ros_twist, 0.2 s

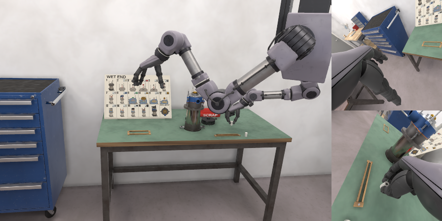R 334 -375 80, 0 0 -100, 96 28 0, 8, tips 15 36 125, 22 60 125, 5 59 125, -12 42 56, -28 40 51. L 589 285 412, 0 0 -100, -100 0 0, 96, tips 15 12 123, 26 -105 124, 5 -106 125, -16 -106 122, -40 -102 103. Base. Camera 32 1279 653, 41 -86 -30, -90 -44 4

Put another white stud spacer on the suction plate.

right_twist: {linear: {x: 0.104, y: 0.049, z: 0.199}, angular: {x: -0.01, y: -0.01, z: 0.27}}
right_gripper: {position: 0.000}
right_thumb: {thumb_x: 0.000, thumb_y: 0.005, thumb_z: -0.002}
right_index: {index_x: 0.000, index_y: 0.000, index_z: 0.000}
right_middle: {middle_x: 0.000, middle_y: 0.000, middle_z: 0.000}
right_ring: {ring_x: 0.000, ring_y: 0.000, ring_z: 0.000}
right_little: {little_x: 0.000, little_y: 0.000, little_z: 0.000}
left_twist: {linear: {x: 0.000, y: 0.000, z: 0.000}, angular: {x: 0.00, y: 0.00, z: 0.00}}
left_gripper: {position: 0.096}
left_thumb: {thumb_x: 0.000, thumb_y: 0.000, thumb_z: 0.000}
left_index: {index_x: 0.000, index_y: 0.000, index_z: 0.000}
left_middle: {middle_x: 0.000, middle_y: 0.000, middle_z: 0.000}
left_ring: {ring_x: 0.000, ring_y: 0.000, ring_z: 0.000}
left_little: {little_x: 0.000, little_y: 0.000, little_z: 0.000}
cmd_vel: {linear: {x: 0.000, y: 0.000}, angular: {z: 0.00}}
